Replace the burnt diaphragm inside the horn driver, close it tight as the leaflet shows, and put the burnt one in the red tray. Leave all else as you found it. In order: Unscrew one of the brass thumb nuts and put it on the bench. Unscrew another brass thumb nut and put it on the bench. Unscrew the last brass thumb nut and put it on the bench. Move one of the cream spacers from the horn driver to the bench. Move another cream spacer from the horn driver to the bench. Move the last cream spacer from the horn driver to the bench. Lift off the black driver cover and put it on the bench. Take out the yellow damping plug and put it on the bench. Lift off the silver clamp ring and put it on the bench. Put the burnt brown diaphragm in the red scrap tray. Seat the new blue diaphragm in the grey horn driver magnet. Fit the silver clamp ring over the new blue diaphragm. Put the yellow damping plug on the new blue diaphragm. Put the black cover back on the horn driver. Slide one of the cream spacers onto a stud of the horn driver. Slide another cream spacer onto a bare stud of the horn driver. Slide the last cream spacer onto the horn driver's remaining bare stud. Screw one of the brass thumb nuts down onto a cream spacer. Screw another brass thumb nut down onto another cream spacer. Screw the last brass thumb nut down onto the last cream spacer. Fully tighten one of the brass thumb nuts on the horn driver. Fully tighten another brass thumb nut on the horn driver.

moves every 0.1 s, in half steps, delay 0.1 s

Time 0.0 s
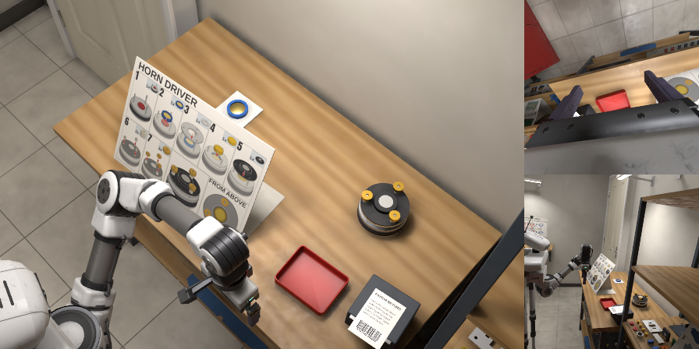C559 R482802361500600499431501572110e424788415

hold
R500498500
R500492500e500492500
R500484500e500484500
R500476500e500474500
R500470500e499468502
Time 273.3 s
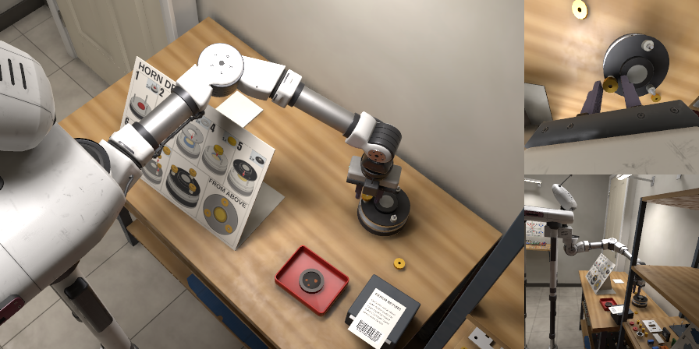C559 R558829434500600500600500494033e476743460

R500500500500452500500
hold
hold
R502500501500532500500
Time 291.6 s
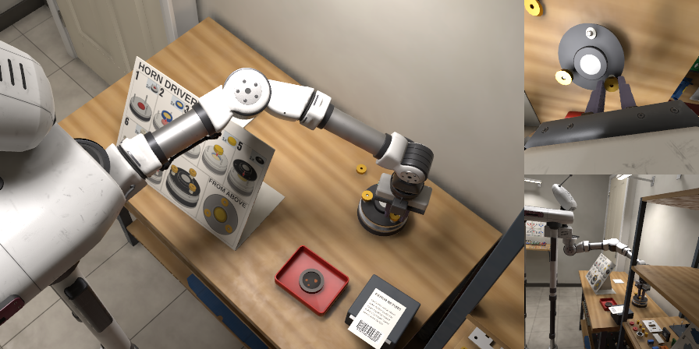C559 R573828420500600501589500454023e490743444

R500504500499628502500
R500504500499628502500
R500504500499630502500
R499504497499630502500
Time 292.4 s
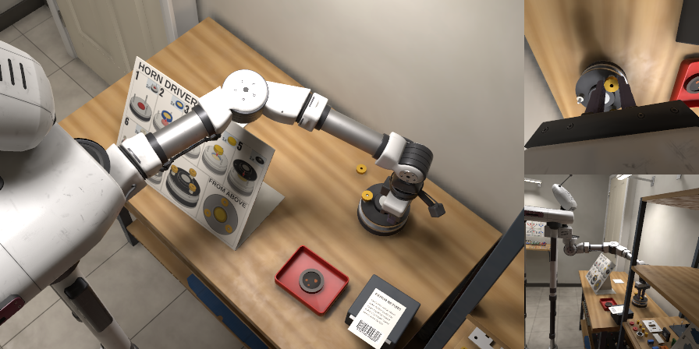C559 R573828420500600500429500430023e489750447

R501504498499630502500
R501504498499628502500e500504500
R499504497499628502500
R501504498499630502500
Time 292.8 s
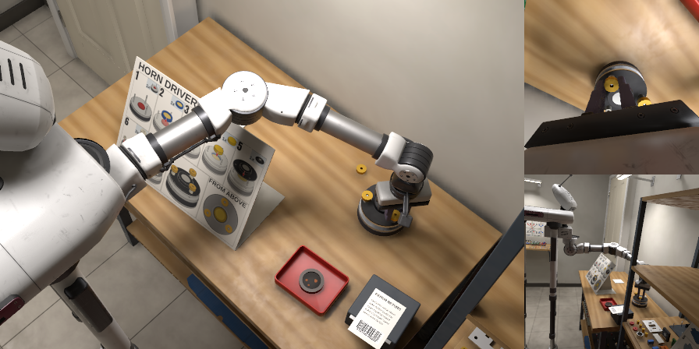C559 R573828420500600500400500500023e488751448

R501504498501630503500
R501504498501622503500
R501504498499580502500
R501504498500534500500
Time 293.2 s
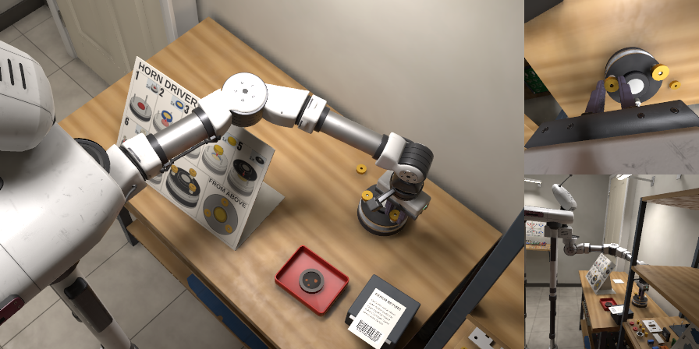C559 R573828421500600500437500577023e488753448

hold
hold
R500500500
hold
hold
hold
R500500500500500500509
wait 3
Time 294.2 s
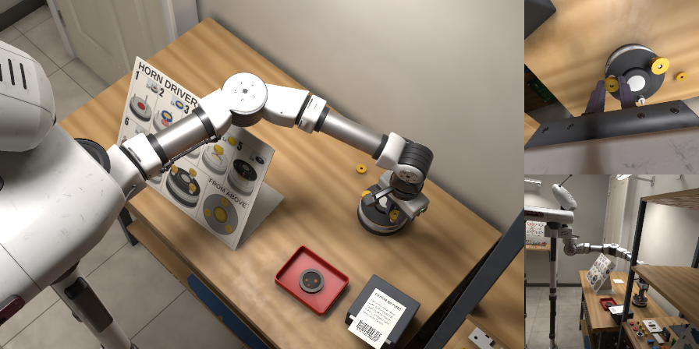C559 R573828421500600500439500579023e488753449

hold
hold
R500500500500496500500
R501502498500462500500
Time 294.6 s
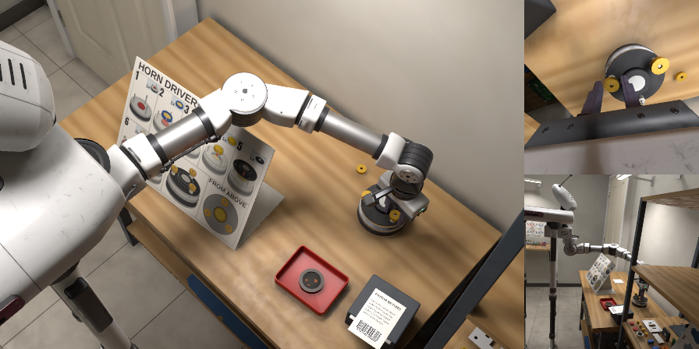C559 R573828421500600500439500579032e488753449

R501504498500416500500
R501502498500386500500
R500500500499378497500
R500500500499378497500
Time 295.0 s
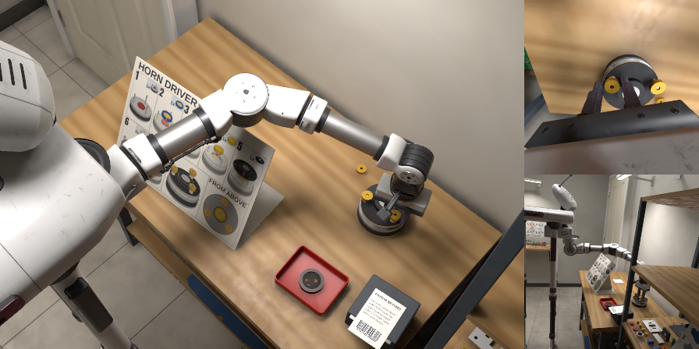C559 R573828420500600500405500532032e489753448

R499500502501378498500
R500500500500378500500
R500500500501378498500
R500500500499376497500
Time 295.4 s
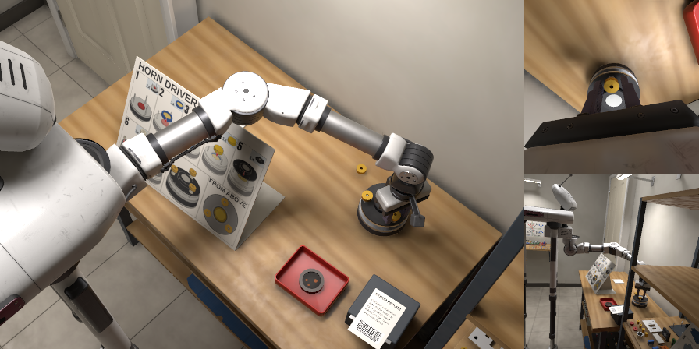C559 R573828420500600500419500441032e489751447

R500500500499376497500e502480494
R500500500499378497500
R500500500501378498500
R500500500500378500500
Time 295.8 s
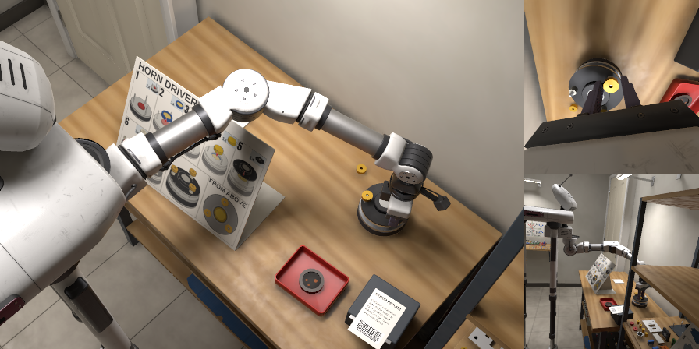C559 R573828420501600500481500402032e489748447

R499500502500378500500
R500500500501378498500
R500498500501376498500
R500498500499376497500
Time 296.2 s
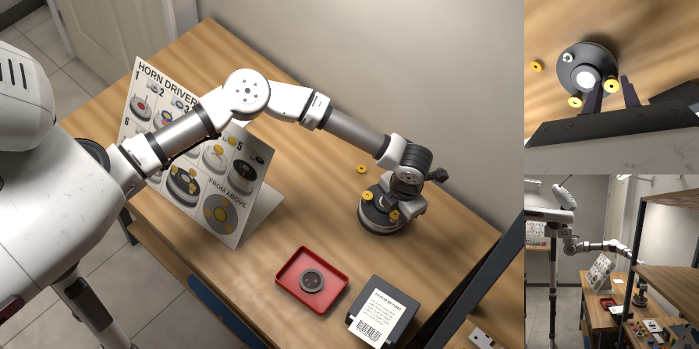C559 R573828420500600501570500429032e489744445

R499500502499378497500
R500500500500378500500
R500500500500378500500
R500500500501378498500
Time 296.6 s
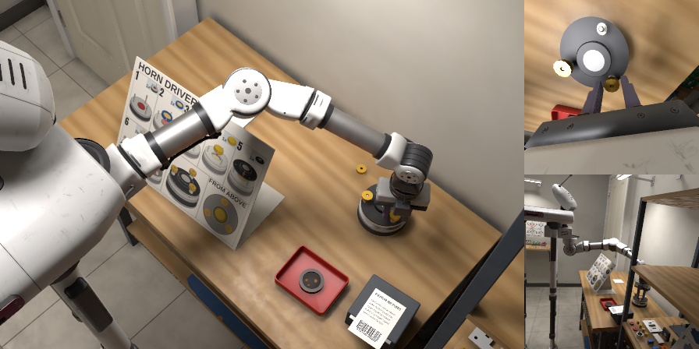C559 R573828420500600500600500506032e490742443

R500500500501380498488
R500498500500416500500
R500500500500462500500
hold
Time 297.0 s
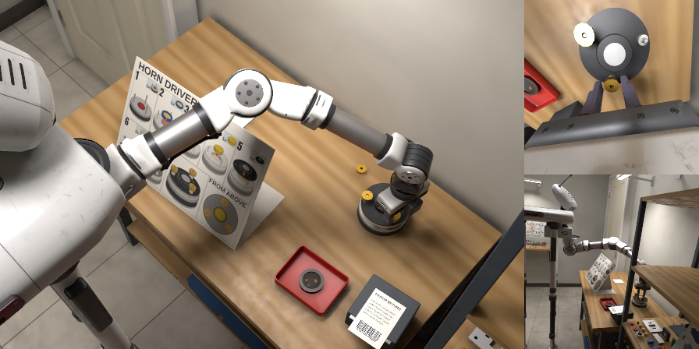C559 R573828420499600500580500560032e490739441

hold
R500500500500500500500
R500500500500502500500
R500500500500540500500
R500500500499588502500
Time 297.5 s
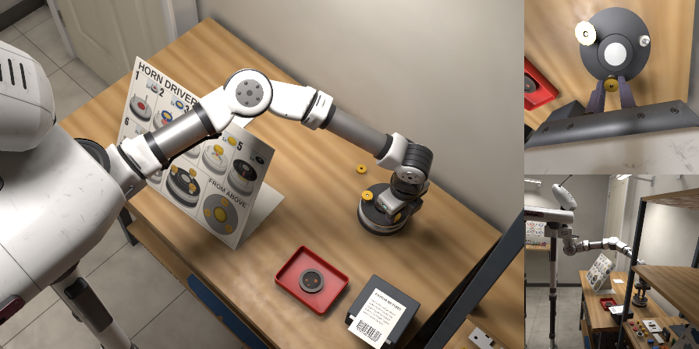C559 R573828420500600500585500553023e490740442

R500500500499620502500
R500500500499626502500
R500500500499626502500
R500500500499628502500
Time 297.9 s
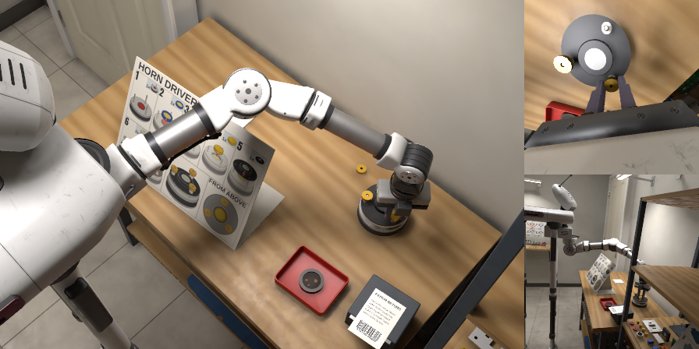C559 R573828420500600500596500472023e490743444

R500500500499628502500e498510506
R500500500500628500500
R500500500502628501500
R500502500501628503500
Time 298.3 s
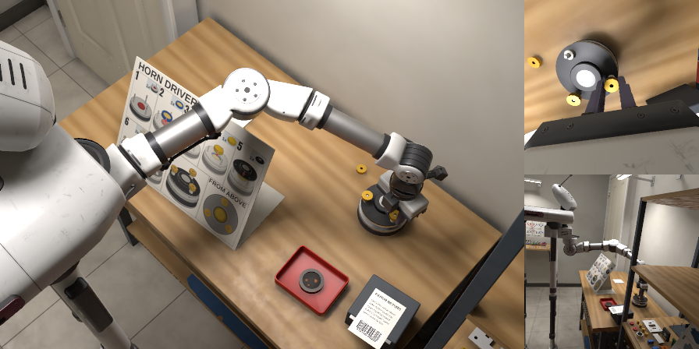C559 R573828420500600500538500407023e489746446

R501502498501628503500
R501502498499628502500
R501502498499628502500
R501502498499628502500
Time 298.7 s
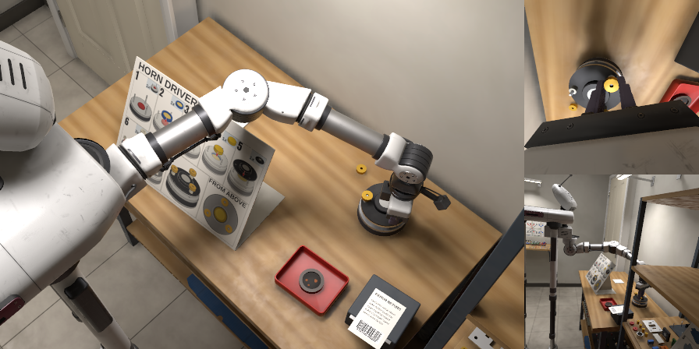C559 R573828421500600500462500408023e489748447

R501502498499628502500
R501502498499628502500
R501502498499628502500
R501502498499628502500
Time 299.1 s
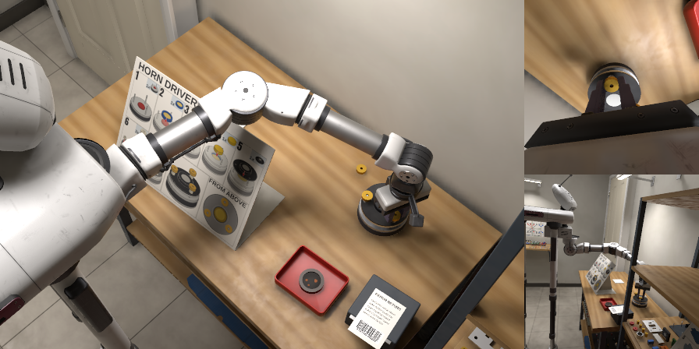C559 R573828421500600500404500472023e488751448

R499502497499628502500
R499502497499628502500
R499502497501628503500
R499502497501624503500
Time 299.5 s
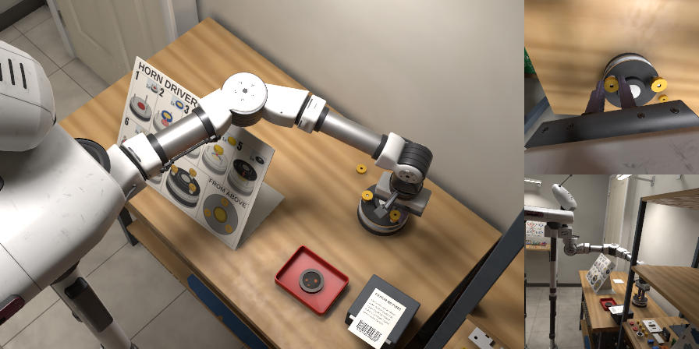C559 R573828421501600500424501566023e488754449

R499502497501588503500
R499502497499540502500
hold
hold
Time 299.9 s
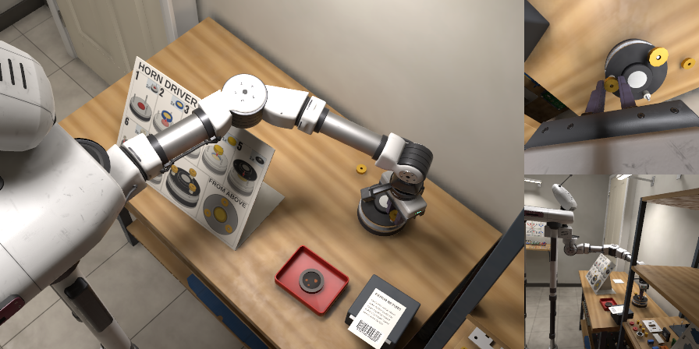C559 R573828421500600500455500589023e488755449

R499502497500500500510
hold
hold
R500500500
R500500500499496502500
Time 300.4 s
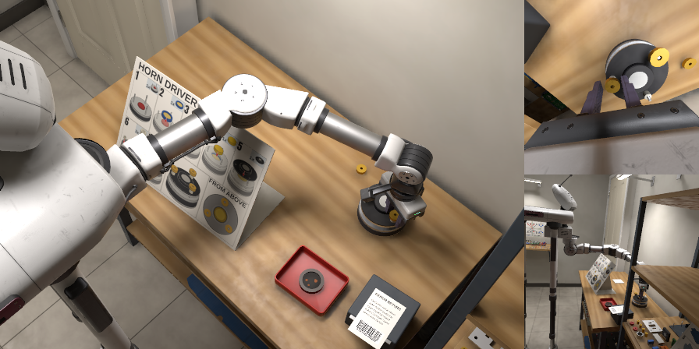C559 R573829420500600500456500590033e488755449

R500500500500462500500
R500500500500416500500
R500498500501386498500e501482496
R500498500501378498500
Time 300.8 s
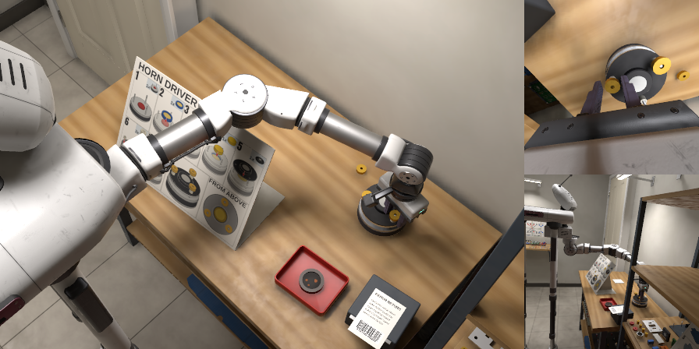C559 R573828420500600500426500567033e488754448

R500500500501378498500
R500500500499378497500
R500502500499376497500
R499500502498376499500
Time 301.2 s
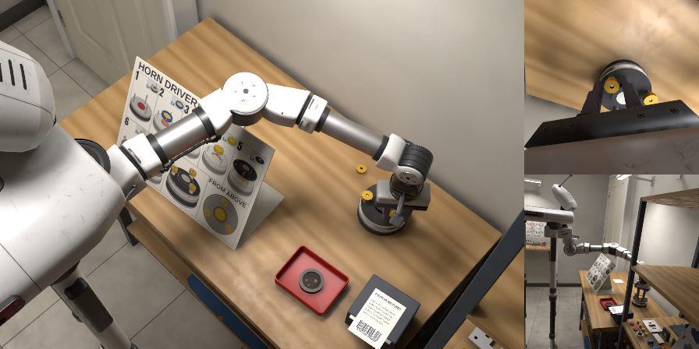C559 R573828420500600500401500488033e488751448

R500500500498378499500
R502498501501378498500
R500500500501378498500
R500500500501376498500
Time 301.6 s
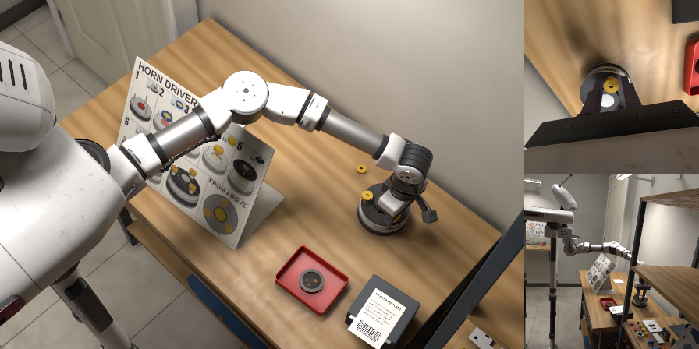C559 R573828420500600500444500417033e489749447

R499500502501376498500
R500498500499378497500
R500498500499378497500
R500500500500378500500e501482490
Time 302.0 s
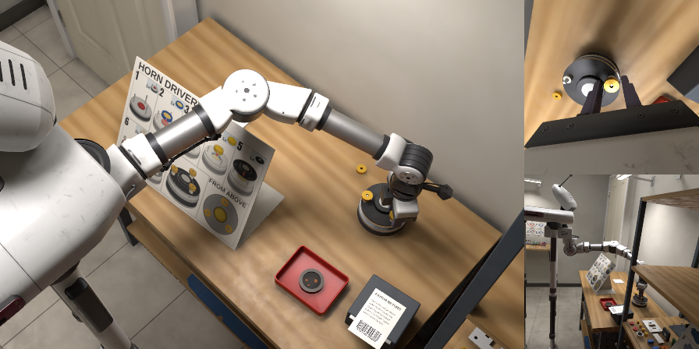C559 R573828420501600500526500403033e489747446

R500500500500378500500
R500500500501378498500
R500502500501378498500
R500500500499378497500
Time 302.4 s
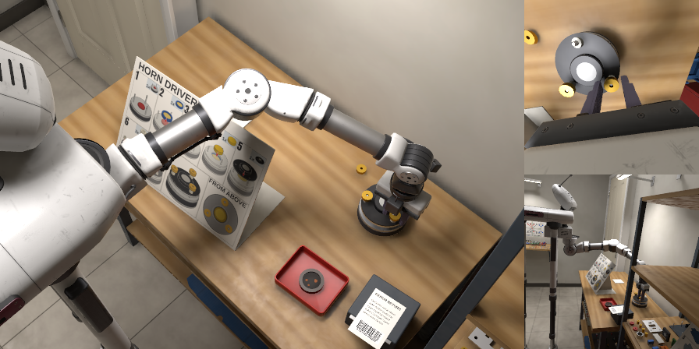C559 R573828420500600501590500456033e490743444

R500498500499376497500
R500498500500380500487
R500500500500416500500
R502500501500462500500
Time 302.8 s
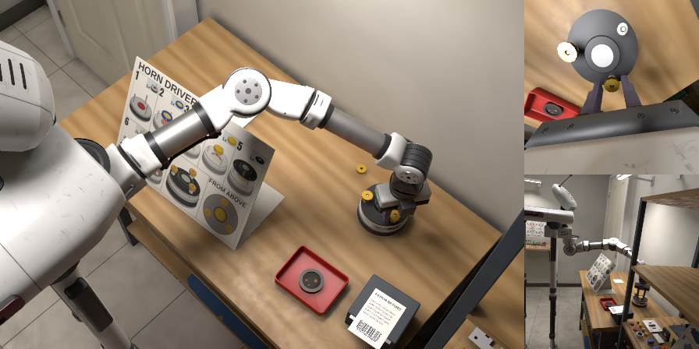C559 R573828420499600500593500537031e490741442

R500500500
R500500500500502500500
R500500500500540500500
R500500500500588500500
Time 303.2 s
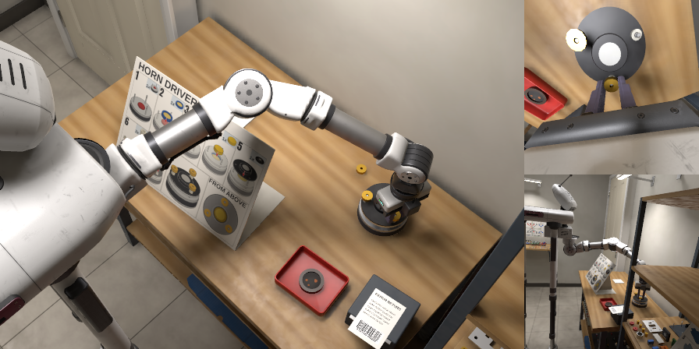C559 R573828420500600500590500543023e490741442

R500500500499620502500
R500500500501628503500
R500500500501628503500
R500500500499626502500
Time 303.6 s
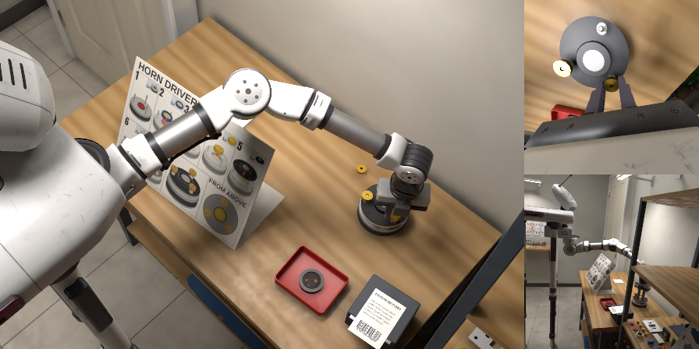C559 R573828420500600501593500464023e489744445

R500502500499626502500e498510506
R500502500499628502500
R501502498500628500500
R501502498499628502500
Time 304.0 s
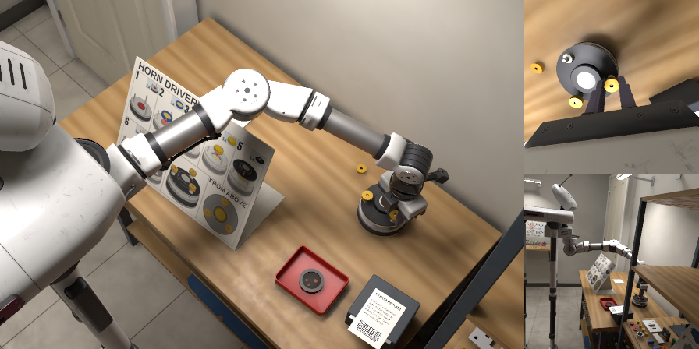C559 R573828420500600500541500409023e489746446

R501502498499628502500
R501502498499628502500
R501502498500628500500
R501502498499628502500
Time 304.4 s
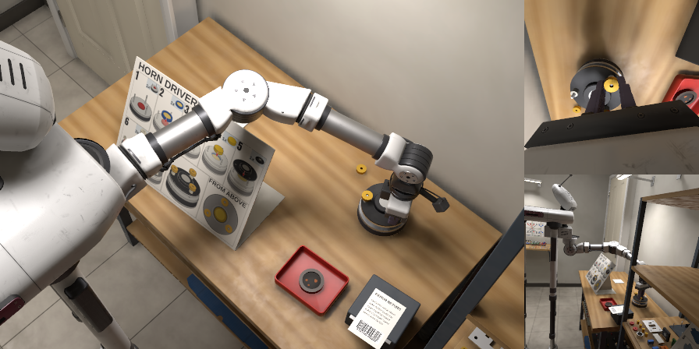C559 R573828421500600500445500416023e488750447

R501502498499628502500
R501502498499628502500
R501502498499628502500
R501502498499628502500
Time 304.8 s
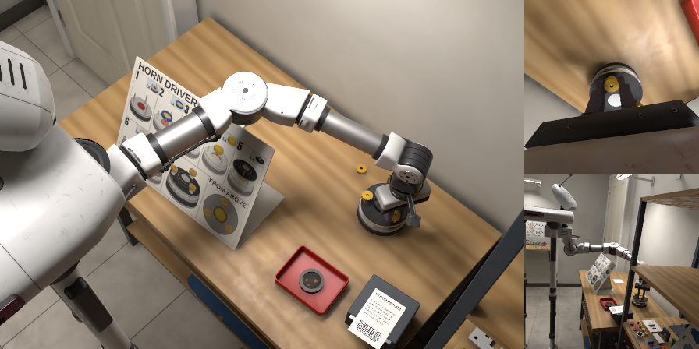C559 R573828421500600500401500490023e488753448

R499502497499628502500
R499502497501628503500
R499502497501628503500
R499502497501626503500
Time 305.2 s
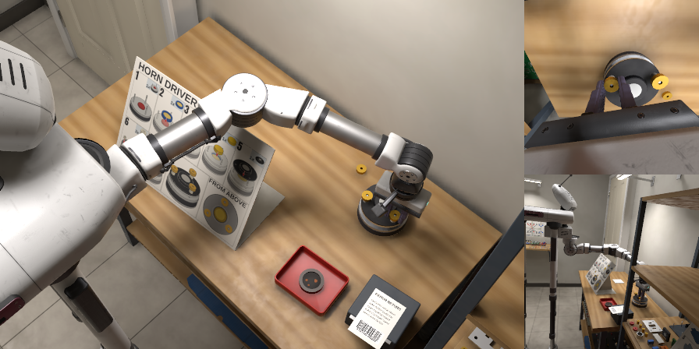C559 R573828421500600500430500571023e488755449

R499502497499588502500
R499502497499540502500
R499502497500510500500
hold
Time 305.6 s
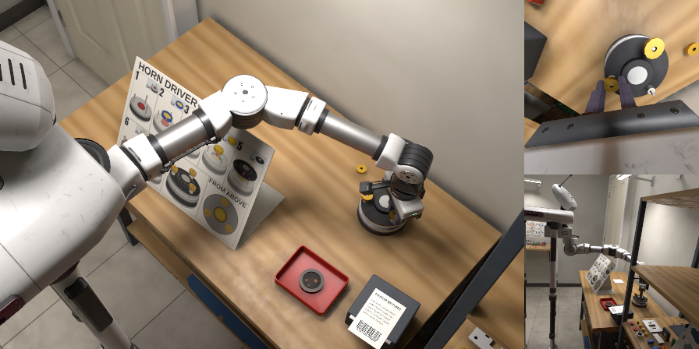C559 R573828421500600500473500596023e488756449

hold
R500500500
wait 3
R500500500500500500509
hold
hold
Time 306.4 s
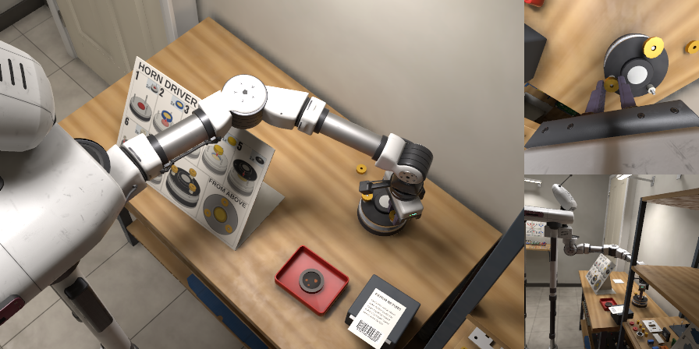C559 R573828421500600500474500597030e488756449

hold
R500500500500488500500
R501500498500446500500
R499500497500404500500
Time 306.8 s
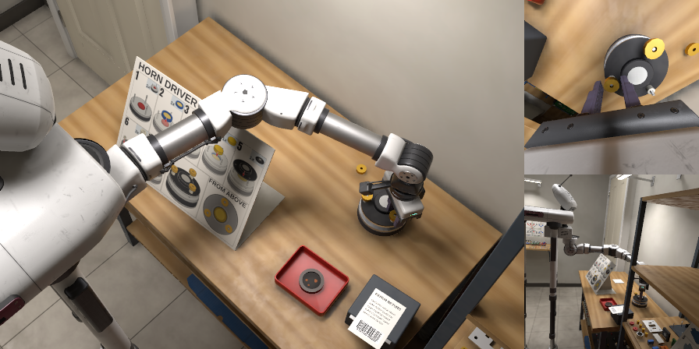C559 R573828420500600500460500592032e488755449

R499502497500382500500
R500502500499378497500
R502500501499378497500
R500498500499378497500
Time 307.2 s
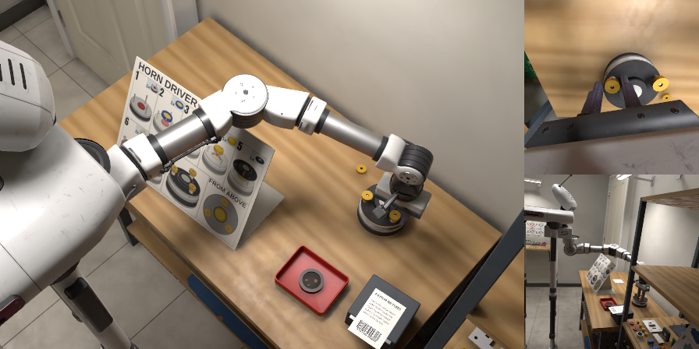C559 R573829420500600500405500532032e488754449

R500500500500378500500
R500500500500378500500
R500500500501376498500
R500500500501376498500
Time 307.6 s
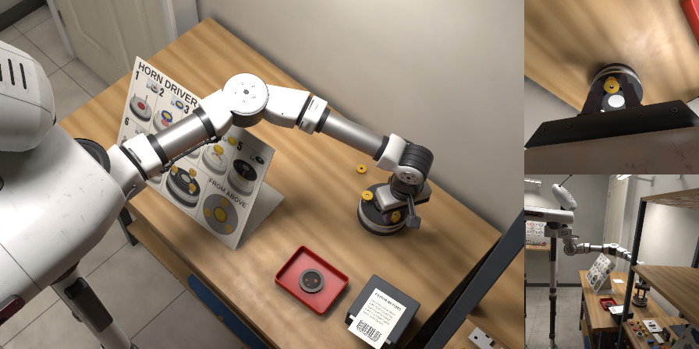C559 R573829420500600500414500450032e489752448

R499500502499378497500
R499500502499378497500
R499500502501378498500e502482494
R501500498500378500500
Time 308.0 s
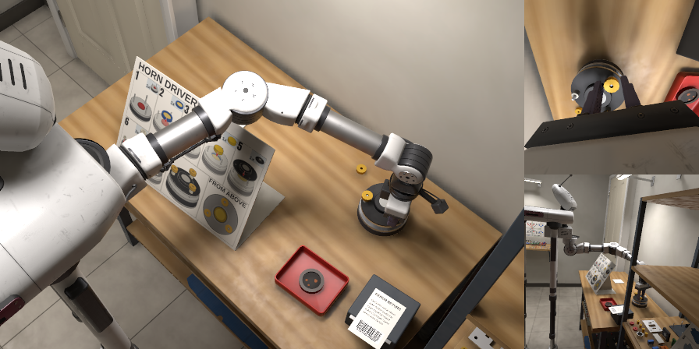C559 R573829420500600500481500402032e489750447

R500498500501376498500
R500500500499376497500
R500500500499378497500
R500500500500378500500
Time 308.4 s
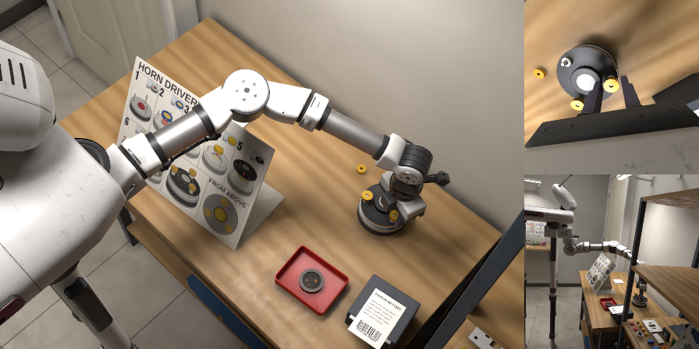C559 R573829420500600500562500422032e489747446

R500500500500378500500
R500500500501378498500
R499500502501378498500
R500498500501388498488
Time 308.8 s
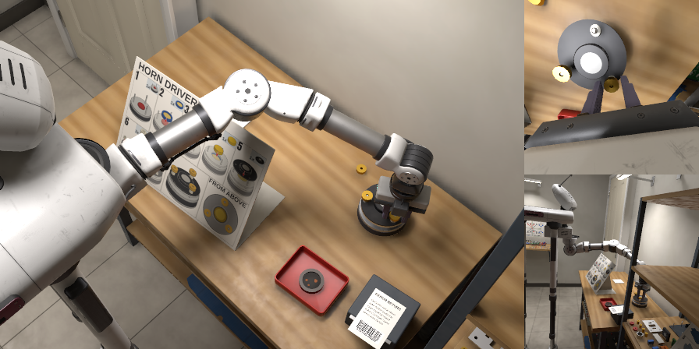C559 R573829420500600500600500495032e489745445

R500500500500428500500
hold
hold
hold
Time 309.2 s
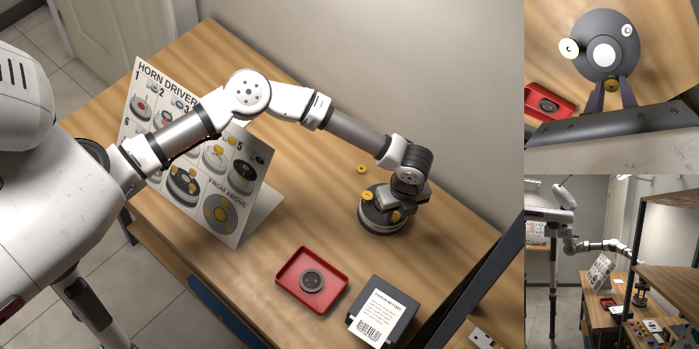C559 R573829420499600500596500527023e490744444

hold
R500500500500512500500
R500500500500554500500
R500500500500598500500
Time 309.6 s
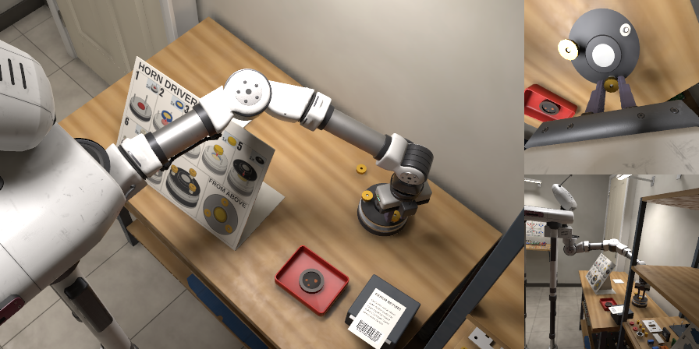C559 R573829420500600500599500513023e490744444

R500500500499622502500
R500500500499628502500
R500500500499628502500
R500500500499628502500
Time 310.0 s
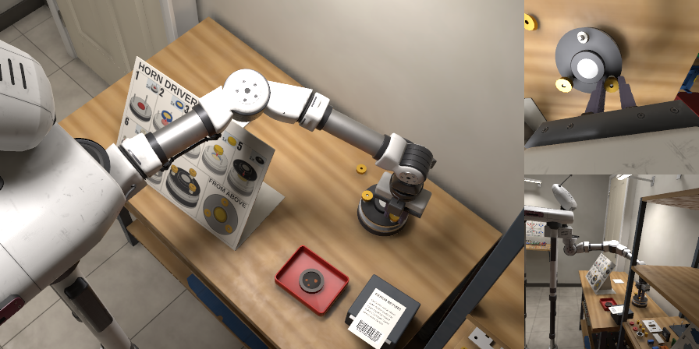C559 R573829420500600500581500441023e489747446

R501500498501628503500
R501500498501628503500
R501500498499628502500
R501500498499628502500e497506503
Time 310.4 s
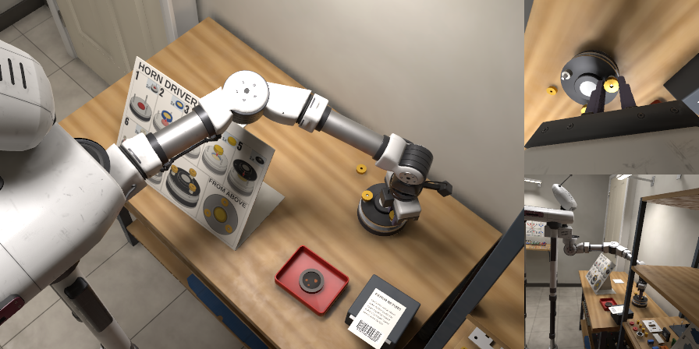C559 R573829421500600500494500400023e489750447

R501500498499628502500
R501500498499628502500
R501500498499628502500
R501500498499628502500
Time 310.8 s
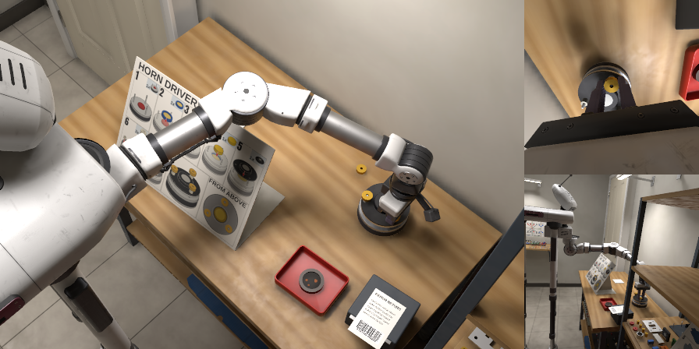C559 R573829421500600500419500442023e488752448

R501500498499628502500
R501500498499628502500
R501500498499628502500
R499500497499628502500
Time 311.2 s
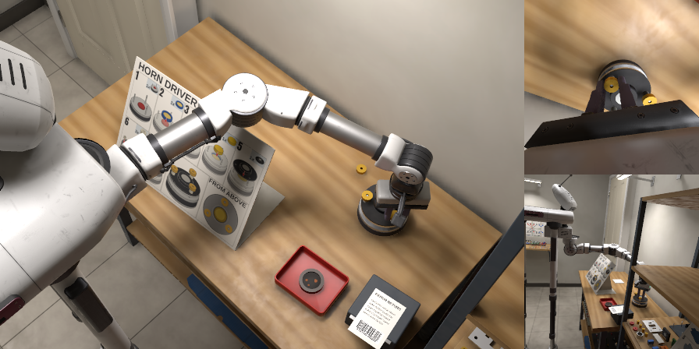C559 R573829421500600500401500516023e488754449

R499500497499628502500
R499500497501628503500
R499500497501628503500
R499500497501616503500
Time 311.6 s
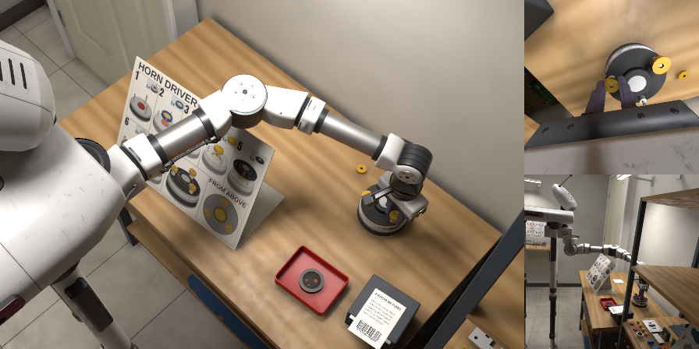C559 R573829421501600500461500592023e488756449

R499500497499574502500
hold
hold
R499500497499500502510
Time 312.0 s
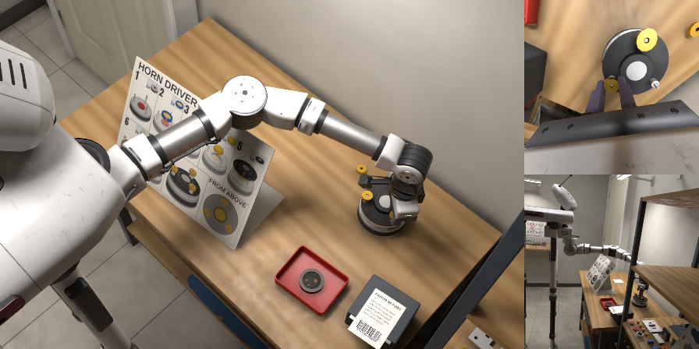C559 R573829421500600500492500600023e488757449

hold
hold
hold
hold
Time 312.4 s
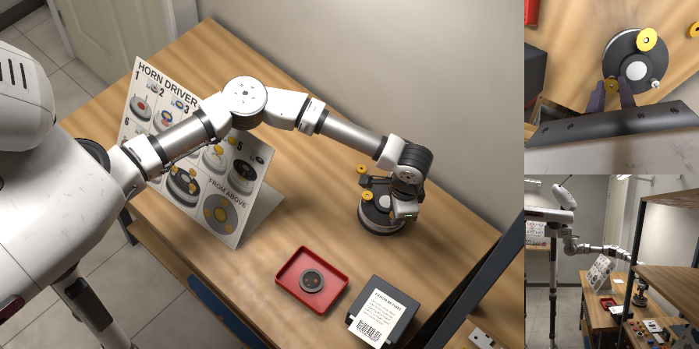C559 R573829420500600500493500600030e488757449

hold
hold
R500502500500470500500
R500500500501424498500
R500500500501390498500
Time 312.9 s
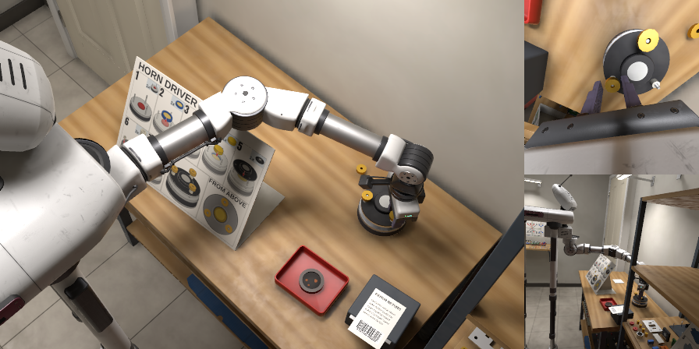C559 R573829420500600500479500598033e488756449

R500500500501378498500
R500500500500378500500
R502500501499378497500
R502500501499378497500e501486498
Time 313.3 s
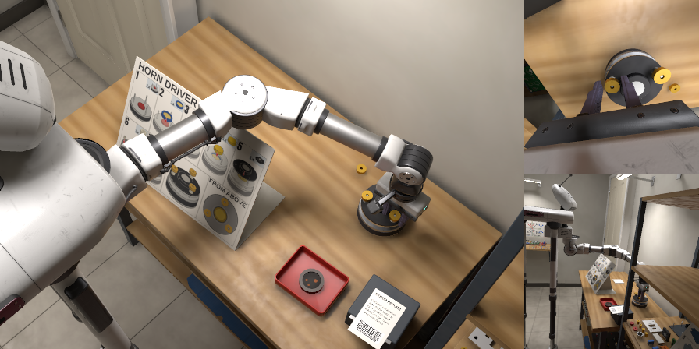C559 R572829420500600500413500550033e488755449

R500500500501376498500
R500498500500376500500
R500500500499378497500
R500498500499378497500
